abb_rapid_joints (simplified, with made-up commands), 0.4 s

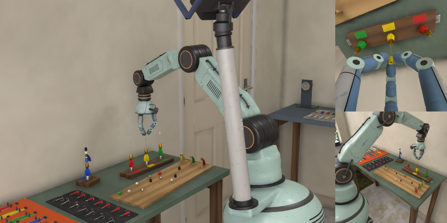R joints 10 35 70 2 66 -56, 581 -101 178, 0 1 -100, 70 71 0, 11, tips 0 -13 146, 11 7 146, -12 7 146. Torso joints 265. Base. Camera -676 1250 679, 62 -75 -22, -77 -63 -2
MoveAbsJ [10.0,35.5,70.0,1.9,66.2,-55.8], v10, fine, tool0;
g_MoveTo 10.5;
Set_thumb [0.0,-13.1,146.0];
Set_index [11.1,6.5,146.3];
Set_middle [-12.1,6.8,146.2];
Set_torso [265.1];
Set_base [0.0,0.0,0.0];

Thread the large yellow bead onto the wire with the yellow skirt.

MoveAbsJ [9.9,36.1,70.8,2.0,64.8,-55.8], v30, fine, tool0;
g_MoveTo 0.0;
Set_thumb [0.0,-9.3,144.4];
Set_index [5.5,3.5,143.5];
Set_middle [-6.2,3.6,143.4];
Set_base [-0.1,0.0,0.0];
